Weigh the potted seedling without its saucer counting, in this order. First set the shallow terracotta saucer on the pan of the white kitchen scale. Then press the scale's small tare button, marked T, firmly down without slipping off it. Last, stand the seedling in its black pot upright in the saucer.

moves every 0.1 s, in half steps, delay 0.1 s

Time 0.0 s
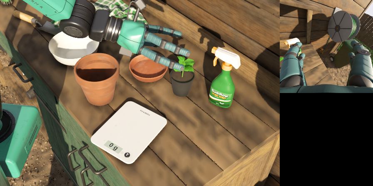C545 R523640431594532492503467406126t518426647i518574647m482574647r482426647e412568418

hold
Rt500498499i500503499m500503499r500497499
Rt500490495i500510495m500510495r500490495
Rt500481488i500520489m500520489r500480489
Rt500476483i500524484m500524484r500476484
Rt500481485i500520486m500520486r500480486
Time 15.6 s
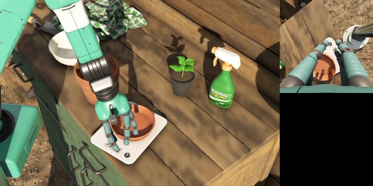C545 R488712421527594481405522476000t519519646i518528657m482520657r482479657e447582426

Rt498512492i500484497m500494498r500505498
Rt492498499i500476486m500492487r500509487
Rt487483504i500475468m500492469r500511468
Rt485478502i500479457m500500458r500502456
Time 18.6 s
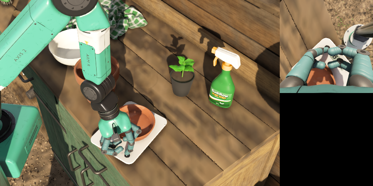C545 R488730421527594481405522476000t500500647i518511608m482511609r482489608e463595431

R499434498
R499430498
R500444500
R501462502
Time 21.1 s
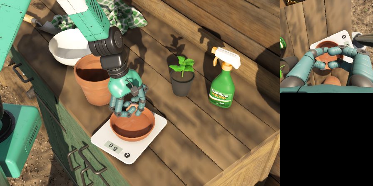C545 R498704439531594485419518445000t500500647i518511608m482511609r482489608e443581432

R536478571492464502500
R539478574492466502500
R540478578492466500500
R540480578494464500500
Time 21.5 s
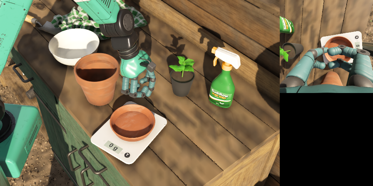C545 R507699457533594488437512423000t500500647i518511608m482511609r482489608e444583440

R541480580494464500500
R543482579492466500500
R544484585492464500500
R544490585492464500500
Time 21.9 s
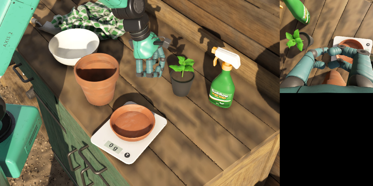C545 R515695472535593491456508410000t500500647i518511608m482511609r482489608e446586445

R545492587491466498500
R541494582491470498500
R536498571494474500500
R528498552496480499500
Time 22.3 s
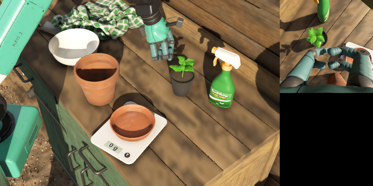C545 R525693492536593494481501402000t500500647i518511608m482511609r482489608e452596456

R517500530498488499500
R507500515
hold
hold
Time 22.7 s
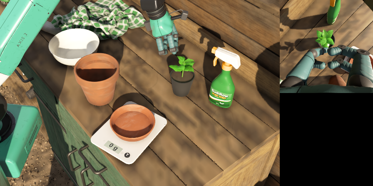C545 R528693496537593495487500401000t500500647i518511608m482511609r482489608e453598458

hold
Rt501497501i500501504m500501504r500499504
Rt505479506i500510521m500509521r500490521
Rt509456506i500534537m500533536r500466537
Rt514441501i500550534m500550533r500449534
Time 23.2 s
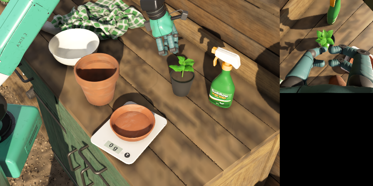C545 R528693496537593495487500401010t502489651i518515620m482515621r482485620e453598458

Rt512449495i500553518m500553518r500447518
Rt508466493
Rt506484495i500517499m500517499r500483499
Ri500506499r500494499
